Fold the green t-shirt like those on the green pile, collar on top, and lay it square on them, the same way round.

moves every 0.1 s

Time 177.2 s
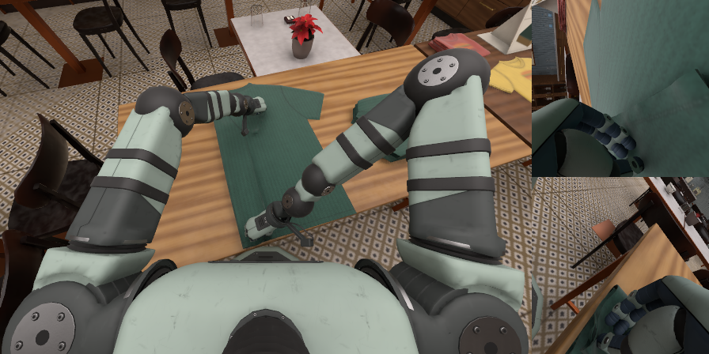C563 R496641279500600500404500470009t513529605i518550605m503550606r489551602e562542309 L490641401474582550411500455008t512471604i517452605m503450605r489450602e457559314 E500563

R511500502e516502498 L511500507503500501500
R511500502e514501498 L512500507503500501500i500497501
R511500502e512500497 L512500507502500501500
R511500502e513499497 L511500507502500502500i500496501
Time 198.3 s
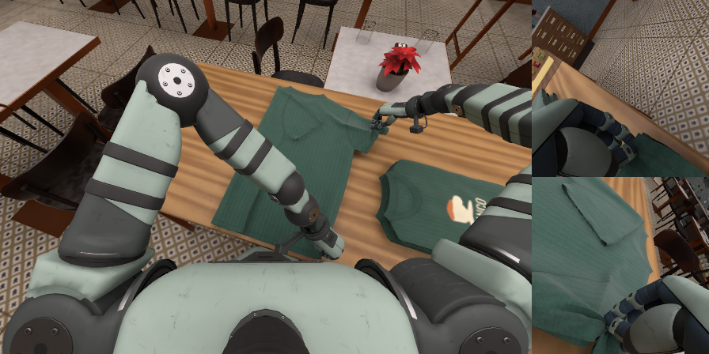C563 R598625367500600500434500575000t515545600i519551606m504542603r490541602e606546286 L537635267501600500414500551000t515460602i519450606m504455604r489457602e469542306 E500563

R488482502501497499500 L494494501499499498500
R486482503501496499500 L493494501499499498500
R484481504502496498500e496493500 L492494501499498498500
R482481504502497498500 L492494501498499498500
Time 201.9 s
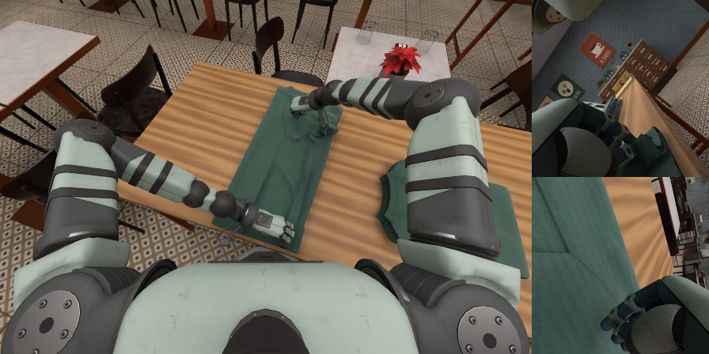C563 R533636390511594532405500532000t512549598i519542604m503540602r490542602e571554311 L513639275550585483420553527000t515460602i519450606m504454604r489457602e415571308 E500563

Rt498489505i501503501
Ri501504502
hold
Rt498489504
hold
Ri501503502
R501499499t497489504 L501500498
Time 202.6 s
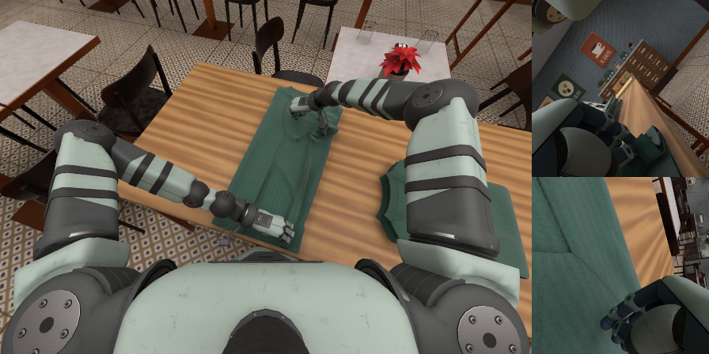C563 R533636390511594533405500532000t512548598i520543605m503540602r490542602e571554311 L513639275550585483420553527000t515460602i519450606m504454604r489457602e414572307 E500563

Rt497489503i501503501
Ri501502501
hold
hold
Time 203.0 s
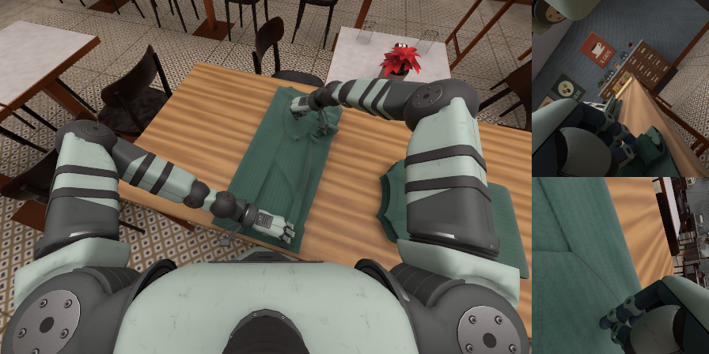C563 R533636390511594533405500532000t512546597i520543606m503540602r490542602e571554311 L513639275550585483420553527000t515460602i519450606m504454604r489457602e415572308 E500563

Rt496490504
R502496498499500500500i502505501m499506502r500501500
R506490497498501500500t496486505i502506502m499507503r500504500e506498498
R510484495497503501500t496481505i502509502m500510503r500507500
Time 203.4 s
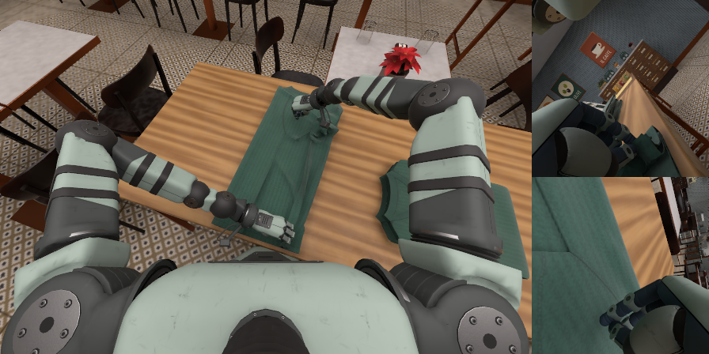C563 R535633390511595531406500533000t511540600i522547607m502545604r490544602e572553310 L513639275550585483420553527000t515460602i519450606m504454604r489457602e415572307 E500563

R512482493497503502500t496481504i501508502m500510502r500507500
R515481493496503501500t499490501i499504500m501505500r500506500
R517482492496504501500t501493501i499505500m500505500r500506500
R519484492496505502500i498504499
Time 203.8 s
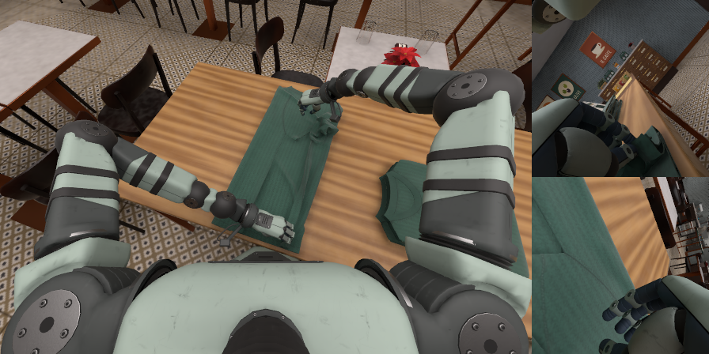C563 R541626387510596525408500538016t509525602i522554607m503553604r490553602e577548307 L513639275550585483420553527000t515460602i519450606m504454604r489457602e415572308 E500563

R521488490495505502500t502496501i499505499m500504500r500505500
R524490489495506502500i498502499m500503501
R527491488495507502500t501497501i498503499m500504501r500504500
R528492487495507503500t501497501i498503499m500504500r500504500
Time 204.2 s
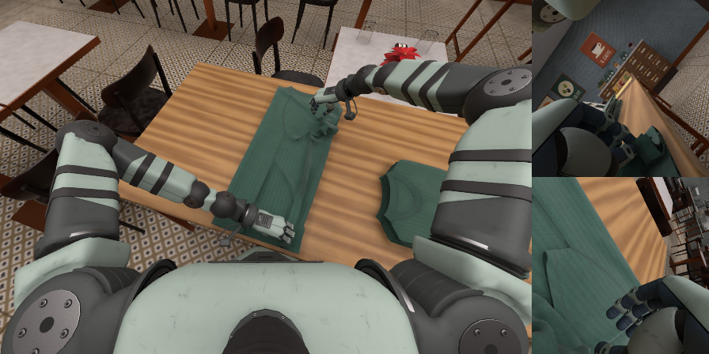C563 R551622382509598517411500547024t511521603i519558606m503558605r490557602e584544303 L513639275550585483420553527000t515460602i519450606m504454604r489457602e415572308 E500563

R529494486495507503500t501496501i499504500m500504500r500504500
R529495486495507502500r500503500
R528496487495506502500t501496500i500504500m500504500r500504500
R527498488495506502500t501498500i499502499m501503500
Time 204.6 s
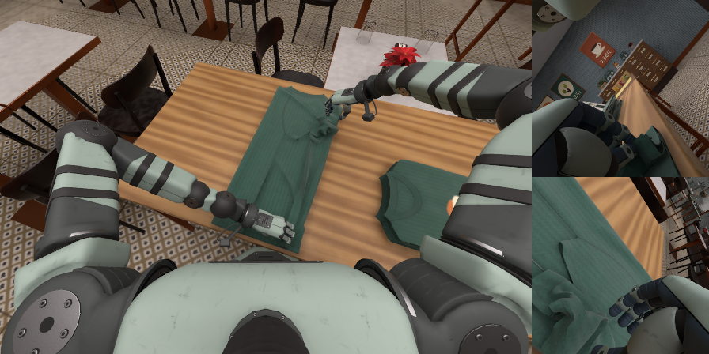C563 R563621376506599509416500555033t512517604i518562606m503562605r490562602e591542298 L513639275550585483420553527000t515460602i519450606m504454604r489457602e414572308 E500563

R525501489495505503500t501496500i499504499m501504500r500504500
R523503490496505503500t500498500i499502499m500502500r500502500
R521505490496504503500t500495500i500504500m500504500r500504500
R518506491497504502500t500497500m500502500
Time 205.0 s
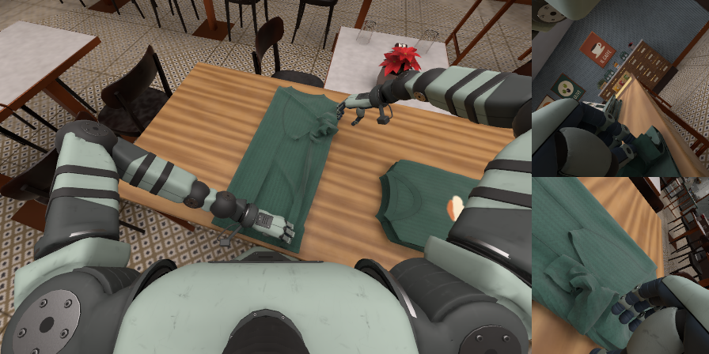C563 R573623372502600503420500560040t512513604i517566605m503566605r490566602e597543294 L513639275550585483420553527000t515460602i519450606m504454604r489457602e414572308 E500563

R516506492497503502500t500495500i500505500m500505500r500505500
R511504494498502502500
R505502497499501501500
hold
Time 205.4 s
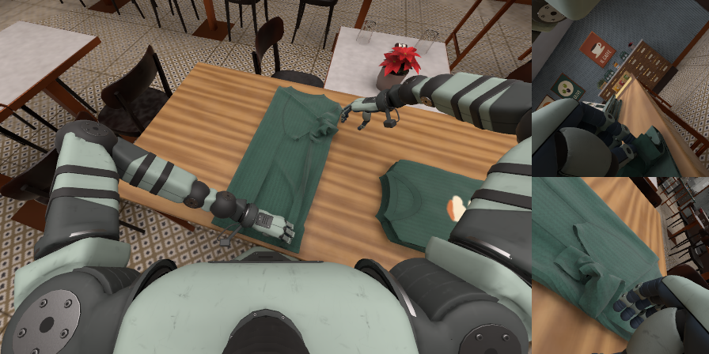C563 R577625370500600500422499562048t512509604i517570605m503570605r490570602e599545293 L513639275550585483420553527000t515460602i519450606m504454604r489457602e414572308 E500563

hold
R499498499
hold
hold
hold
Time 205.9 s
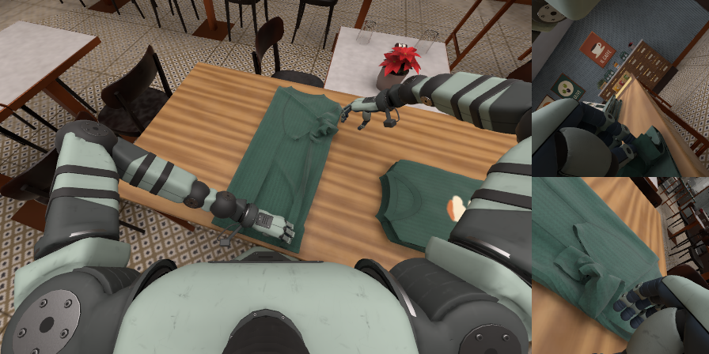C563 R577625370500600500422500562048t512509604i517570605m503570605r490570602e599545293 L513639275550585483420553527000t515460602i519450606m504454604r489457602e414572308 E500563

hold
R499500499502498503500
R499503499503495506500
R499506498504494508500
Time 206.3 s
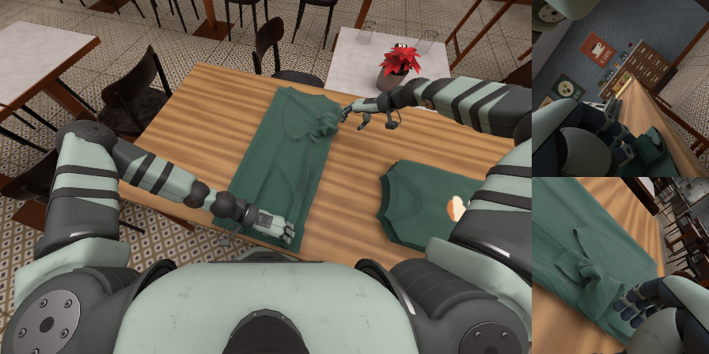C563 R577626371494600503419494559048t512509604i517570605m503570605r490570602e601547293 L513639275550585483420553527000t515460602i519450606m504454604r489457602e415572308 E500563

R498507499505493510500
R498507500507492511500
R497508500507491512500
R496508500507490513500
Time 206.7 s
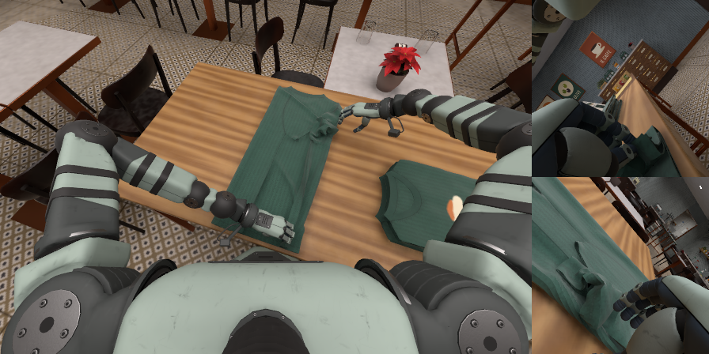C563 R576629371478597511415475547048t512509604i517570605m503570605r490570602e604556292 L513639275550585483420553527000t515460602i519450606m504454604r489457602e414572308 E500563

R495509500508490513500
R494510501507491513500
R492511502506492513500
R488510502504493511500
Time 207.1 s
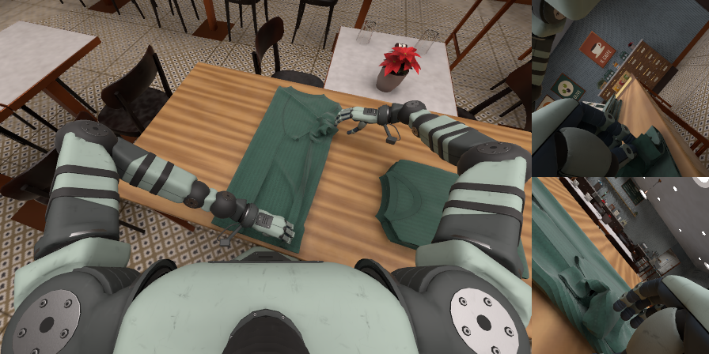C563 R573633372459590516416456532048t512509604i517570605m503570605r490570602e603573294 L513639275550585483420553527000t515460602i519450606m504454604r489457602e414572308 E500563

R486507502503494509500
R485503502502497506500
R485501502501499502500
R485498503 L499499499
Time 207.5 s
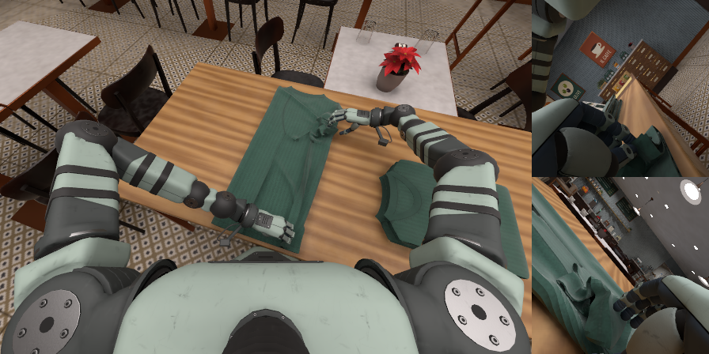C563 R567635374453587516418450528048t512509604i517570605m503570605r490570602e599581296 L513639275550585483420553527000t515460602i519450606m504454604r489457602e414572308 E500563

R485498503
R486498503
R487499503
R488499502
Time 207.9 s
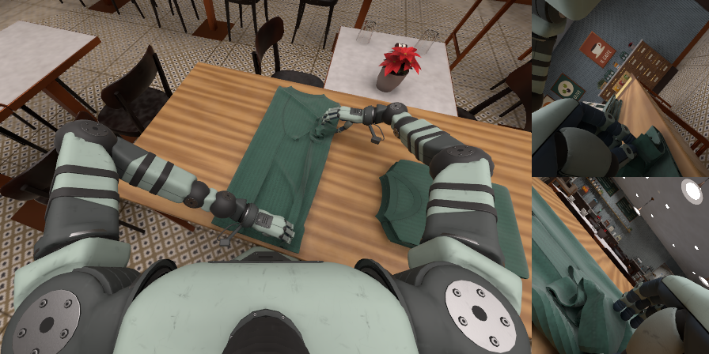C563 R562635376453587516418450528048t512509604i517570605m503570605r490570602e597580298 L513639275550585483420553527000t515460602i519450606m504454604r489457602e414572308 E500563

R489499501
R493499500
R497499499
hold
hold
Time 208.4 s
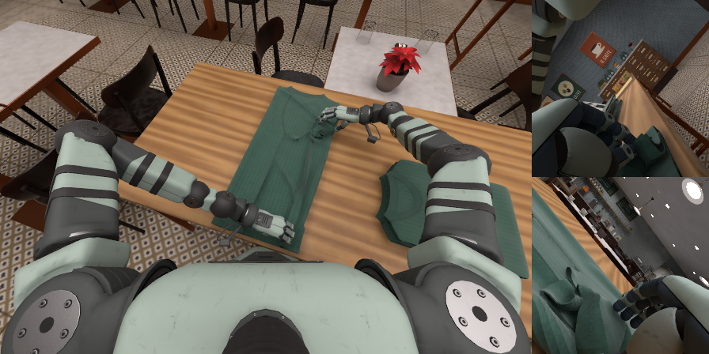C563 R560635377453587516418450528048t512509604i517570605m503570605r490570602e596580299 L513639275550585483420553527000t515460602i519450606m504454604r489457602e414572308 E500563

R498500499499500497500
R497500498498500493500
R496500499498500491500
R497500498498500491500
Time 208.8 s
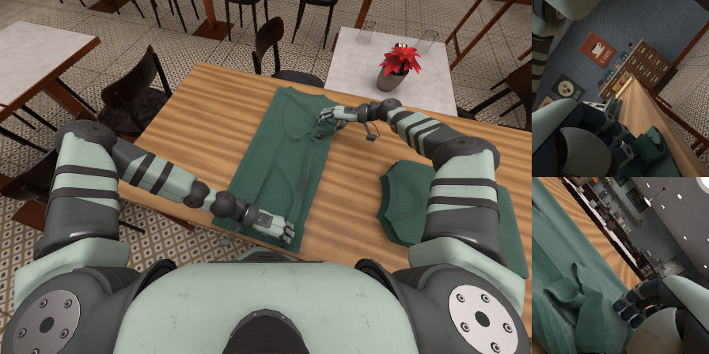C563 R559636377461591513414459529048t512509604i517570605m503570605r490570602e595576300 L513639275550585483420553527000t515460602i519450606m504454604r489457602e414572308 E500563

R496501498497500491500
R497501499497500491500
R497501499497500491500
R497500499498500492500
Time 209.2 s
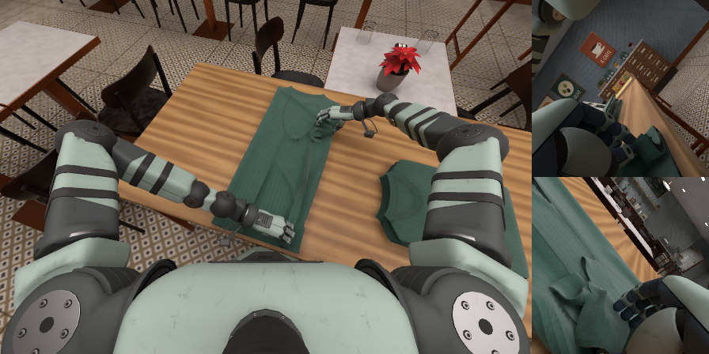C563 R558637376473596509409471531048t512509604i517570605m503570605r490570602e593569302 L513639275550585483420553527000t515460602i519450606m504454604r489457602e414572308 E500563

R498500498499500495500
hold
hold
Rt500502500i500498500m500498500r500498500
Rt501506500i500497500m500499500r500496500
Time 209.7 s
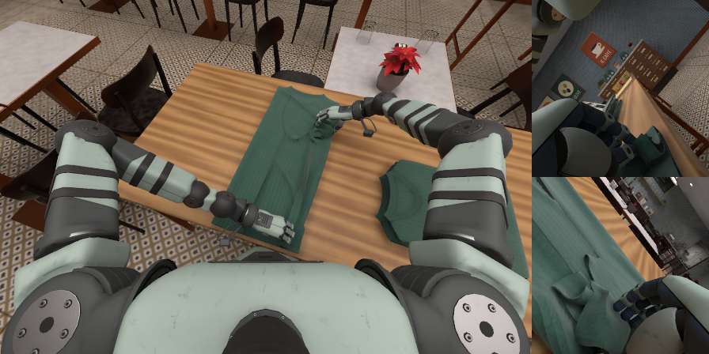C563 R558637376475597509409474531048t512509604i517570605m503570605r490570602e593567302 L513639275550585483420553527000t515460602i519450606m504454604r489457602e414572308 E500563

Rt501516499i500492500m500496500r500494500
Rt502524496i500487499m500493499
Rt502524494i500486498m500491499r500495500
Rt501515496i500489498m500492499r500494500
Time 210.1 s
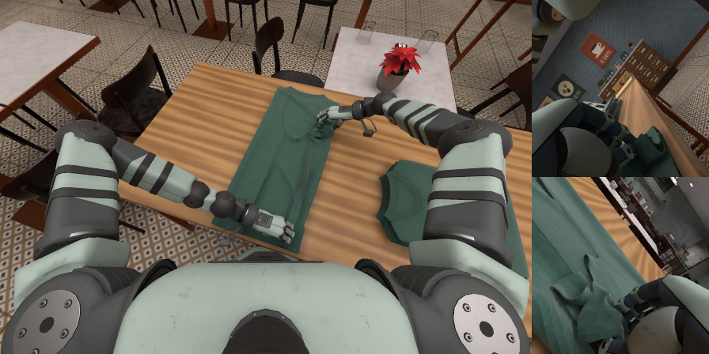C563 R558637376475597509409474531015t514532601i517557604m503563604r490564602e593567302 L513639275550585483420553527000t515460602i519450606m504454604r489457602e414572308 E500563

Rt500504499i500495499r500493500
Rt499495502i500501500m500498500r500497500
Rt499486504i500507502m500502501r500502500
Rt499481504i500509502m500504501r500505500
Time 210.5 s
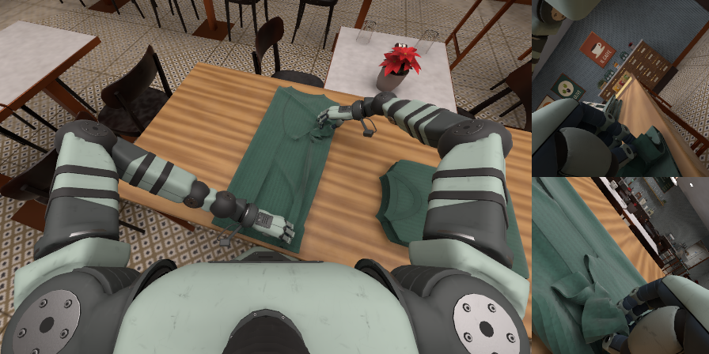C563 R558637376475596509409474531013t514531602i517555604m503559604r490559602e593567302 L513639275550585483420553527000t515460602i519450606m504454604r489457602e414572308 E500563

Rt499485503i500507502m500504501
Ri500504500
hold
Ri500501500
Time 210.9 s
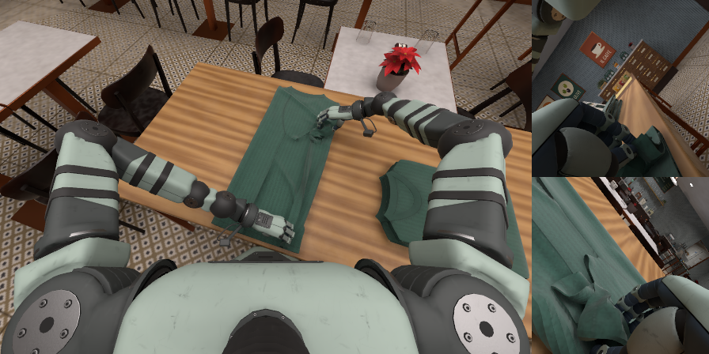C563 R558637376475596509409474531033t513517605i518562605m503563605r490563602e593567302 L513639275550585483420553527000t515460602i519450606m504454604r489457602e414572308 E500563

Rt500502500i500498500m500498500r500498500
Rt500507499r500495500
Rt501514497i500494499m500497499r500495500
Rt502520495i500490498m500495499r500496500
Rt502517495i500490498m500494499r500497500
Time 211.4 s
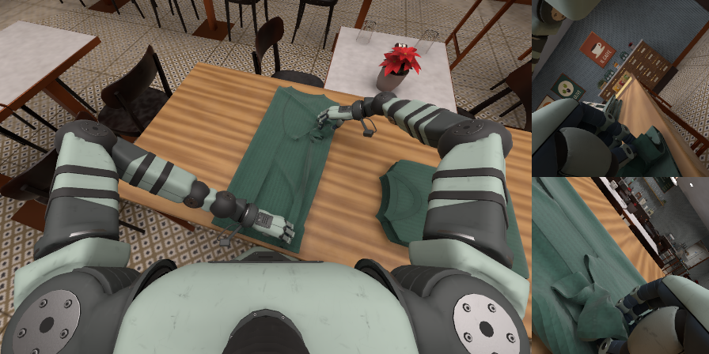C563 R558637376475596509409474531015t513530602i517556604m503559605r490558602e593567302 L513639275550585483420553527000t515460602i519450606m504454604r489457602e414572308 E500563

Rt502517493i500490497m500493498r500497500
Rt501512495i500492497m500494498r500496500
Rt500508497i500494498r500496500
Rt501509496i499492498m500496499
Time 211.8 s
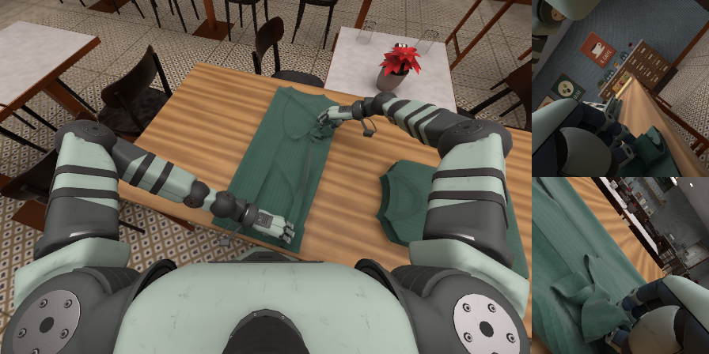C563 R558637376475596509409474531001t514539600i518552603m503553603r490553602e593567302 L513639275550585483420553527000t515460602i519450606m504454604r489457602e414572308 E500563

Rt502517491i499486495m500493498r500497500
Rt502519489i499484494m500492498
Rt503521487i499482493m501492497r500498500
Rt503522487m501491497r500498500
Ri501480492r500498500
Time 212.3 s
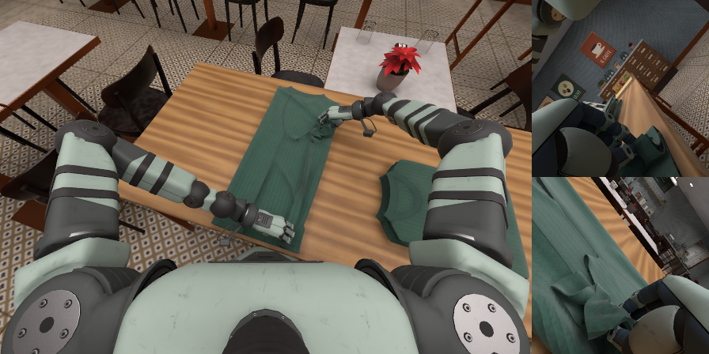C563 R558637376475596509409474531000t513540600i514552604m504551604r490550602e593567302 L513639275550585483420553527000t515460602i519450606m504454604r489457602e414572308 E500563

Rt504522486m500491497
Rt503523485i500479491m500490496r500498500
hold
hold
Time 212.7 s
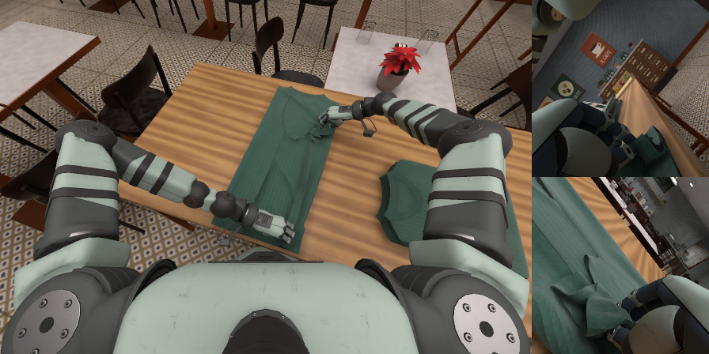C563 R558637376475596509409474531000t512540600i515552605m503551605r490548602e593567302 L513639275550585483420553527000t515460602i519450606m504454604r489457602e414572308 E500563

Rr500499500
Rt506524485
hold
Ri503479491m501489495
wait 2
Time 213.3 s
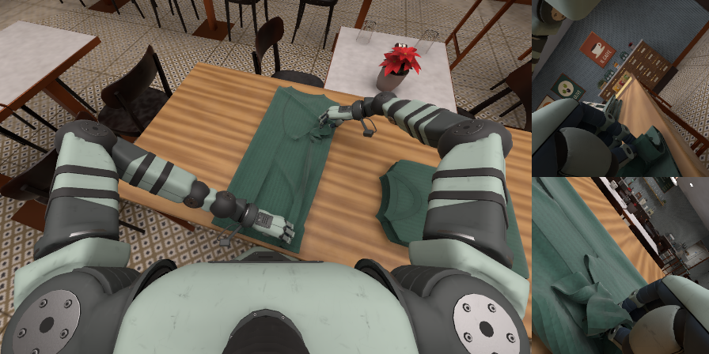C563 R558637376475596509409474531000t513540600i518552605m503551605r490547602e593567302 L513639275550585483420553527000t515460602i519450606m504454604r489457602e414572308 E500563

Ri499478491r500499500
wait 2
Rt504525484i498478490m501489495
R499495499500500499500
R499490499500500498500
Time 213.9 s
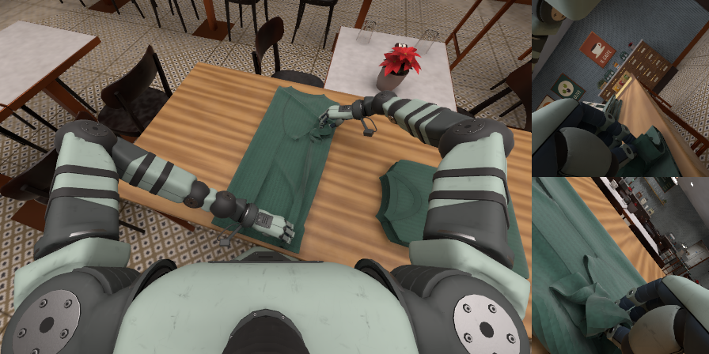C563 R558636376476597509408474531000t515540601i520552605m503551605r490546602e593567302 L513639275550585483420553527000t515460602i519450606m504454604r489457602e414572308 E500563

R499485499501500497500r500499500
R500483500501500497500
R500482501501500497500 L499500499
R499482501500500497500
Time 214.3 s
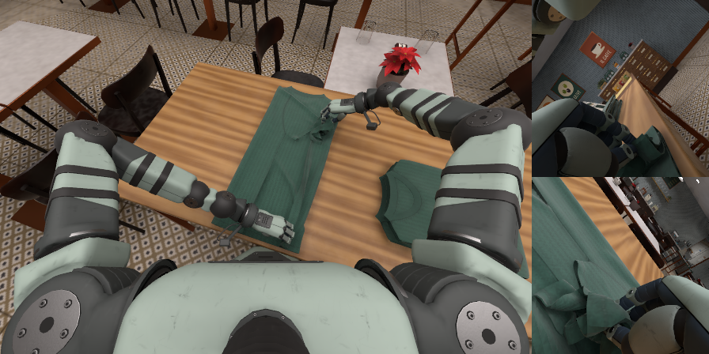C563 R558629377480597510407478531000t515540601i520552605m503551605r490545602e593560302 L513639275550585483420553527000t515460602i519450606m504454604r489457602e414572308 E500563

R499482502501500496500
R499483503501500496500
R498484504501500495500 L499500499501500501500
R497486505502500494500
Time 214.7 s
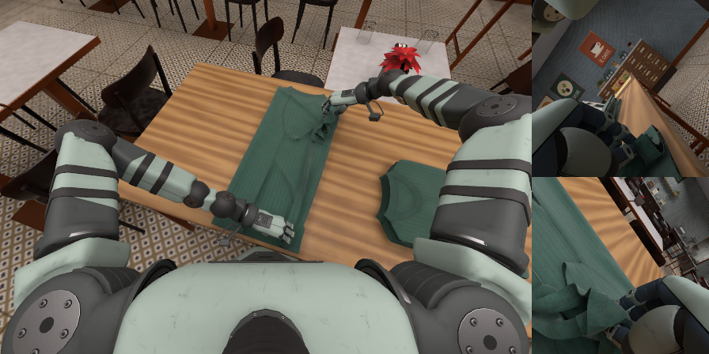C563 R558623379486598511406484531000t515540601i520552605m503551605r490545602e591554302 L513639275549585483419552528000t515460602i519450606m504454604r489457602e414572308 E500563

R494488507503500494500 L499499499
R491488510504501493500 L498499499
R488489512504501493500
R485491512504501493500
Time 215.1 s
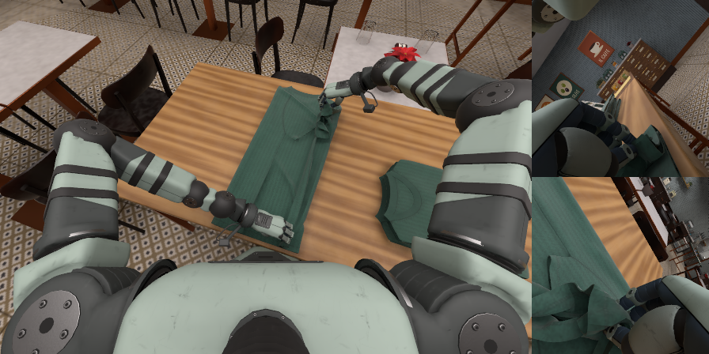C563 R555619384496599516405491531000t515540601i520552605m503551605r490545602e586549304 L512639275549585483419552528000t515460602i519450606m504454604r489457602e414571308 E500563

R484495512504501493500 L499500500
R484499511504501493500 L499500500500499501500
R483503510504501493500
R482506510504501493500
